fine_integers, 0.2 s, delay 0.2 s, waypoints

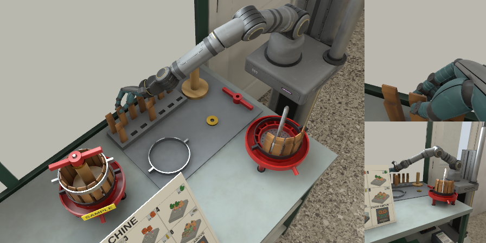R 707 -233 116, 74 0 -67, 0 -100 0, 3, tips 13 30 105, 21 45 106, 5 46 106. Base. Camera 1014 494 1024, -37 -46 -80, -73 69 -6
70711,-23330,11599,28682,45,12806,275,1254,3033,10510,2065,4550,10589,540,4587,10583,0,0,0

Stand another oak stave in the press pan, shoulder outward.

70639,-23314,12623,28682,41,12803,0,1354,4333,10010,1887,4030,10348,440,3987,10283,5,8,0
